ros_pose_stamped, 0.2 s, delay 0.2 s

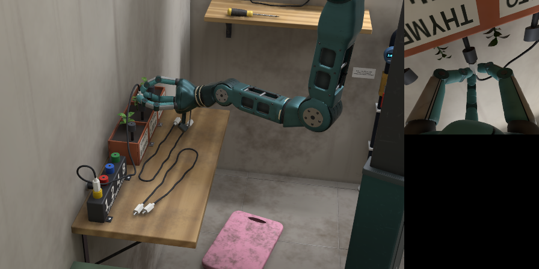R 576 61 143, 86 50 8, -40 58 71, 5, tips 0 -6 147, 17 10 153, -5 3 148. Base. Camera -303 1299 955, 41 -74 -53, -87 -49 2
pose: {position: {x: 0.5756, y: 0.0613, z: 0.1431}, orientation: {x: 0.091, y: 0.673, z: 0.450, w: 0.580}}
gripper: {position: 0.0045}
thumb: {thumb_x: 0.0000, thumb_y: -0.0062, thumb_z: 0.1472}
index: {index_x: 0.0169, index_y: 0.0098, index_z: 0.1527}
middle: {middle_x: -0.0051, middle_y: 0.0029, middle_z: 0.1484}
base: {forward: 0.0000, left: 0.0000, turn_left: 0.000}

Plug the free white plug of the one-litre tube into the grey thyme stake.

pose: {position: {x: 0.5756, y: 0.0614, z: 0.1365}, orientation: {x: 0.093, y: 0.690, z: 0.442, w: 0.565}}
gripper: {position: 0.0395}
thumb: {thumb_x: 0.0000, thumb_y: 0.0197, thumb_z: 0.1273}
index: {index_x: -0.0276, index_y: -0.0161, index_z: 0.1100}
middle: {middle_x: 0.0286, middle_y: -0.0164, middle_z: 0.1128}
base: {forward: -0.0001, left: 0.0000, turn_left: 0.000}
